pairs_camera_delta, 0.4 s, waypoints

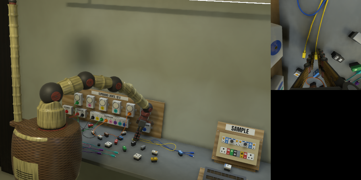R 7 392 2080, -32 91 26, -4 27 -96, 11. Base. Camera 968, 8 -96 -27

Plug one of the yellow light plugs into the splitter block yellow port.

position x=+61 y=-139 z=-45 rotation rx=-1.6 ry=+21.2 rz=+5.8 grip=-11 | base forward=+0 left=+0 turn_left=+0.0
